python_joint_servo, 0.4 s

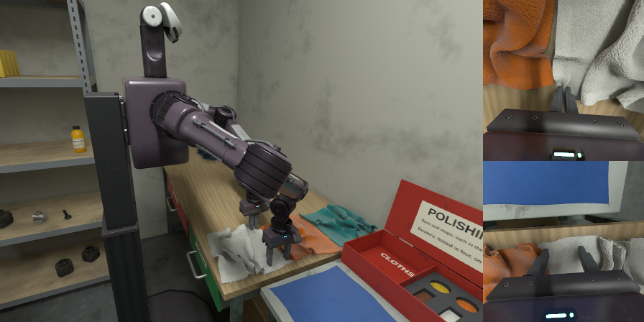R joints 59 71 -94 107 -61 -18 30, 361 -335 838, 0 0 -100, -100 -1 0, 58. L joints 76 -15 -114 67 -66 -5 86, 372 -133 836, 0 0 -100, -100 -2 0, 4. Torso joints 818. Base. Camera -66 -895 1441, 42 84 -34, 90 -43 3
right.servo_j([1.037, 1.239, -1.634, 1.861, -1.061, -0.321, 0.530])
right.gripper.move(0.058)
left.servo_j([1.318, -0.267, -1.998, 1.177, -1.148, -0.091, 1.495])
left.gripper.move(0.004)
torso.move(0.818)
base.move(0.000, 0.000, 0.000)

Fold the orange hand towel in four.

right.servo_j([1.029, 1.231, -1.637, 1.848, -1.052, -0.319, 0.525])
right.gripper.move(0.051)
left.servo_j([1.317, -0.270, -2.000, 1.172, -1.147, -0.089, 1.492])
left.gripper.move(0.002)
